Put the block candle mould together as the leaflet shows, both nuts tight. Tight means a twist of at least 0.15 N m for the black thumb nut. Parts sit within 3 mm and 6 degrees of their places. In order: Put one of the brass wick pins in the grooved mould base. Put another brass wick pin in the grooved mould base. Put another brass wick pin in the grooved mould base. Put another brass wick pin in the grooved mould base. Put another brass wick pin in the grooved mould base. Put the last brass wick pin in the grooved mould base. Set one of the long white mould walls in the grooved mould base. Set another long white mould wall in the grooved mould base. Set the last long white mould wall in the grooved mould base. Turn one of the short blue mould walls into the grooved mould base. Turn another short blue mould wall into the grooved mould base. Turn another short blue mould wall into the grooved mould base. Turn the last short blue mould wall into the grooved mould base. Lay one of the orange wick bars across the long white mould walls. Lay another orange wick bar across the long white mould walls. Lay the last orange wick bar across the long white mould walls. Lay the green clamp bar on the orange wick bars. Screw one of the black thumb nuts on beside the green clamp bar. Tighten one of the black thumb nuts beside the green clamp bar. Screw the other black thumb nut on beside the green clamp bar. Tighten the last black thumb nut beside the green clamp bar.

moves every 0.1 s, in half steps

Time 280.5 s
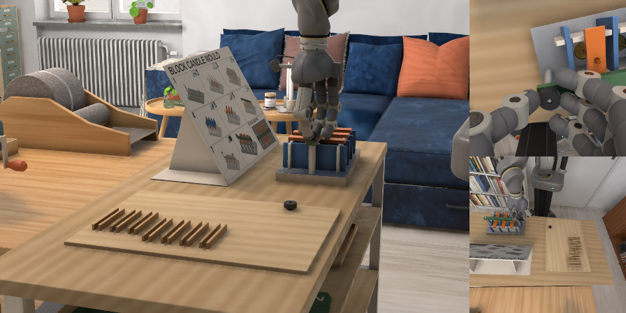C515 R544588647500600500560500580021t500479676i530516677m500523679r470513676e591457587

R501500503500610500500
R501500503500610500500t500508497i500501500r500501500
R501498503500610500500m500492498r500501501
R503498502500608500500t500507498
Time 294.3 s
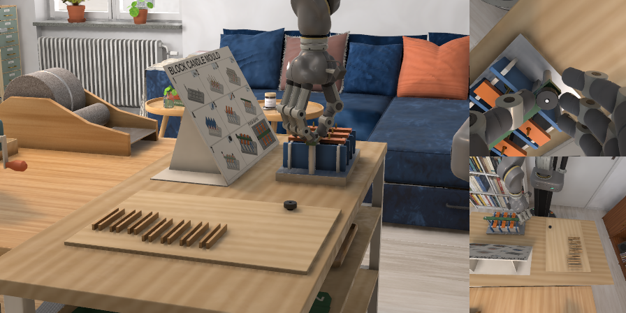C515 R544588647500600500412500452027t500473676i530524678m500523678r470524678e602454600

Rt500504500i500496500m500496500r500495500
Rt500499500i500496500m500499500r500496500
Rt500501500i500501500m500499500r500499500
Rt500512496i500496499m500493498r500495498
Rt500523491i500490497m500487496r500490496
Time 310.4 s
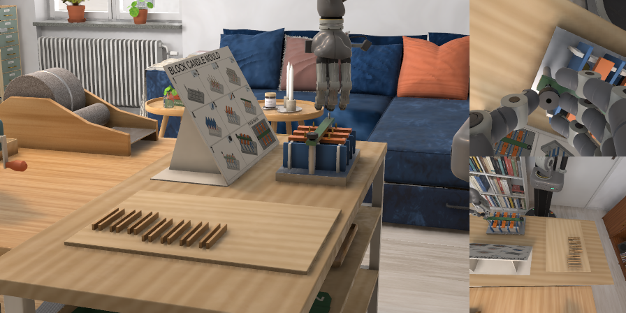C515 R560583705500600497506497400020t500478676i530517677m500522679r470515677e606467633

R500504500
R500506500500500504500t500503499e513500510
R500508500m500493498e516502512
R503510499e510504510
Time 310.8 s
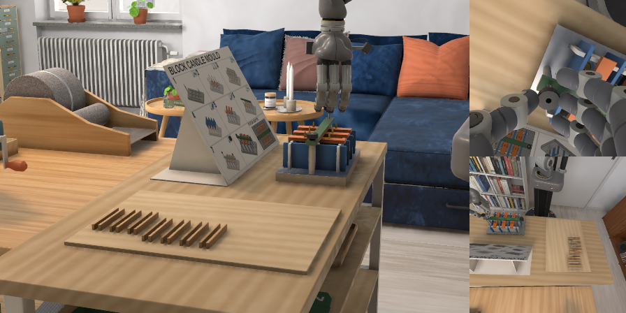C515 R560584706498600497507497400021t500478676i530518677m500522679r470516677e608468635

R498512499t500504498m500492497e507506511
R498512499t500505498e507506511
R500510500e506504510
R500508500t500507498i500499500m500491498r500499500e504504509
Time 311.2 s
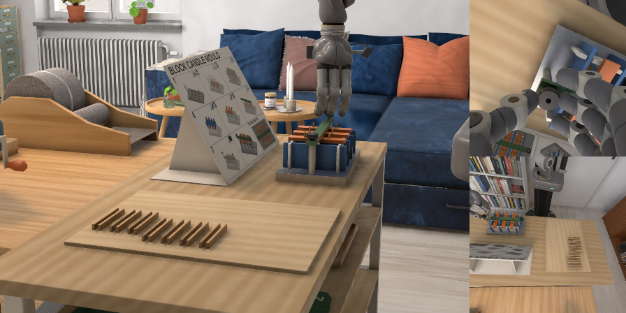C515 R560587705498600497507497400021t500478676i530518677m500522679r470516677e610469637

Rt500508497i500498499m500491497r500498499e503502506
Rm500490497
Rt500507498m500491497
Rt500506498m500490497
R500500500501498498500
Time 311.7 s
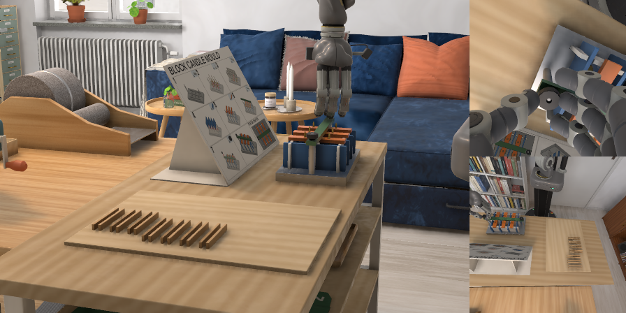C515 R560588706498600497507497400020t500479676i530516677m500522679r470515677e610469637

R499500497
R499500497504500498500
R499500497505500499500
R499500497504520498500
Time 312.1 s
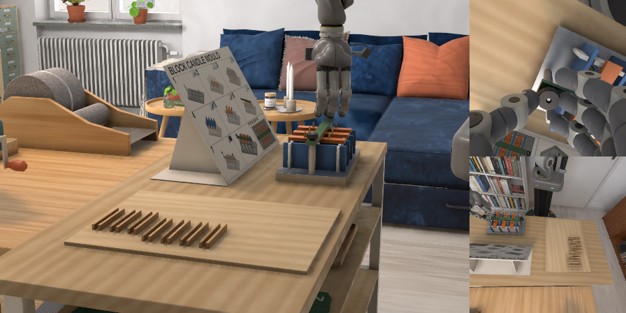C515 R560588705499600499507499400020t500478676i530516677m500522679r470514676e609468636

R499500497501562498500
R499500497501594498500
R501500498500606500500
R500500500500608500500t500508497
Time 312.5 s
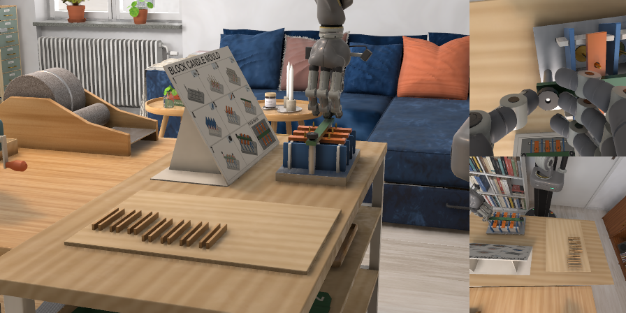C515 R560588705500600500447500415020t500478676i530516677m500521679r470514676e605468633

R498500499500608500500t500509497
R498500499500608500500
R498500499500606500500
R498500499500608500500
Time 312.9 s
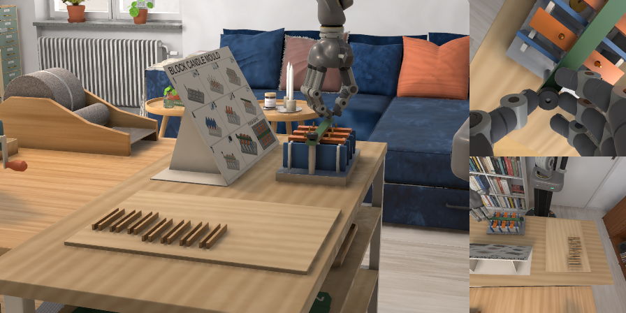C515 R560588705500600500402500482020t500478676i530516677m500521679r470514676e600468630

R498500499500608500500
R498500499500608500500
R498500499500608500500
R498500499500608500500
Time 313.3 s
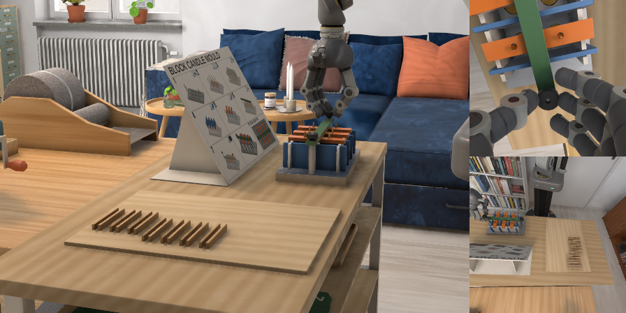C515 R560588705500600500420500561020t500478676i530516677m500521679r470514676e594468627

R497500501500608500500e464510482
R497500501500606500500
R497500501500606500500
R497500501500608500500
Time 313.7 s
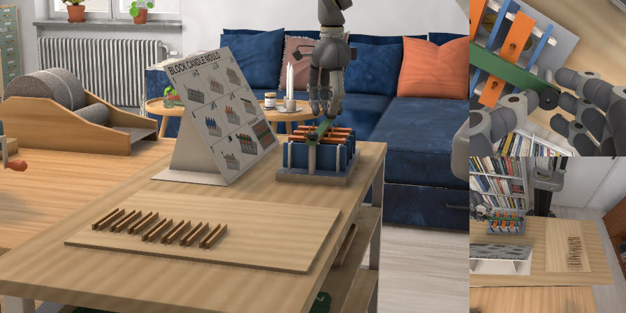C515 R560588705500600500491500600020t500478676i530516677m500521679r470514676e587470623

R497500501500608500500
R499500502500608500500
R499500502500608500500
R499500502500608500500
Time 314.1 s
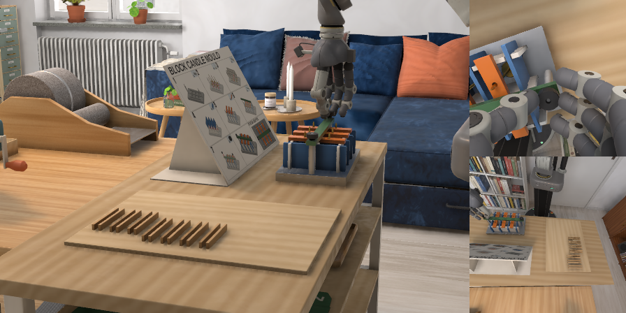C515 R560588705500600500568500573020t500478676i530516677m500521679r470514676e579473619

R500500500500608500500
R499500502500608500500e454530480
R500500500500608500500
R500500500500608500500
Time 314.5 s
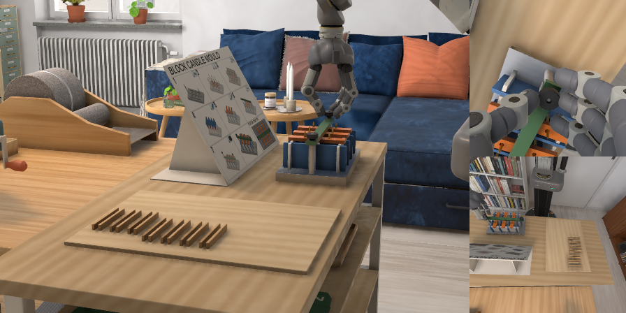C515 R560588705500600500600500499020t500478676i530516677m500522679r470514676e570479615

R502502501500608500500t500507498
R502502501498608499500
R500500500498606499500
R500500500500590500500t500507498
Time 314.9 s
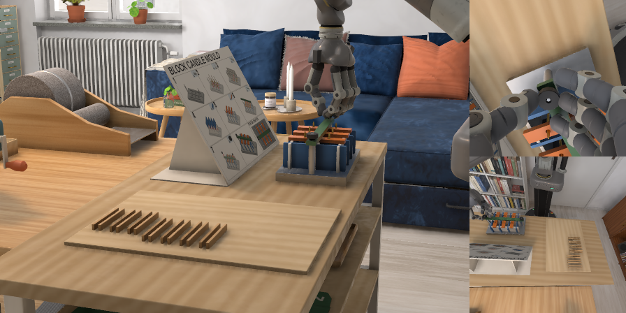C515 R560588705500600500566500425020t500478676i530516677m500522679r470514676e561488611

R501500498500548500500
Rt500506498m500491497
Ri500501501r500501501
hold
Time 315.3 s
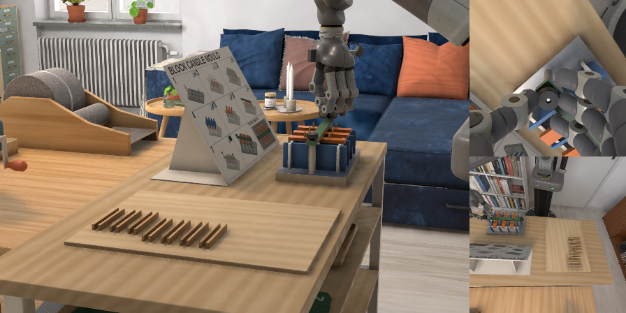C515 R560588705500600500549500413020t500478676i530516677m500522679r470515677e558491610

Rt500504499m500495498
Rt500501500i500499499m500499500r500499499
Rt500499500i500500499m500501500r500500499
Rt500497500i500502499m500503500r500502499
Rt500496500i500504500m500504500r500504500
Rt500494500i500507501m500506500r500508501
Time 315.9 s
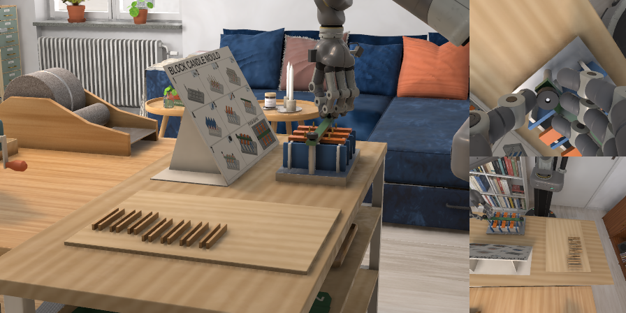C515 R560588705500600500549500413027t500474677i530519676m500525679r470517676e558491610

Rt500495499i500507501m500504499r500509501
Ri500506501m500502499
Rt500499499i500504501m500500499r500505501
hold
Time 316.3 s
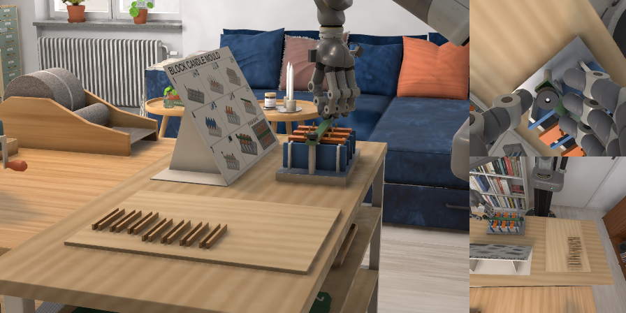C515 R560588705500600500549500413034t500471676i530526678m500528678r470526678e558491610

R500500500500484500500
R500500500500444500500i500501500
R500500500500412500500r500501500
R502500501502402501500
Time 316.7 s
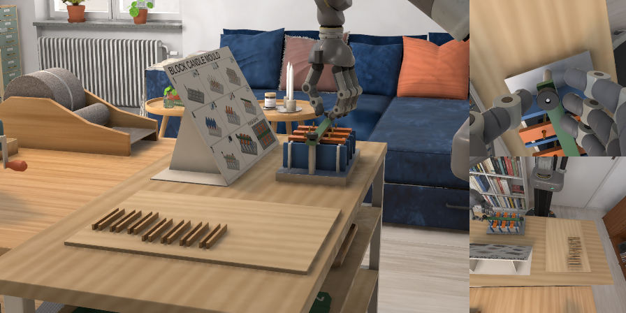C515 R560588705500600500584500446033t500471676i530527678m500527678r470527678e563486612

R500500500502400501500
R500498500500398500500
R500498500500400500500
R500500500500400500500
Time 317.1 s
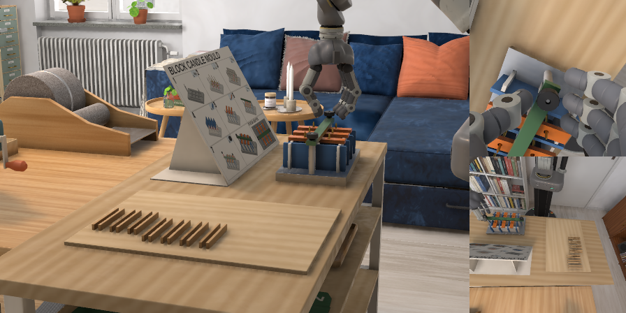C515 R560588705500600500598500521033t500471676i530527678m500527678r470527678e572478616

R500500500500400500500
R500498500500400500500
R500498500500400500500
R500500500500400500500
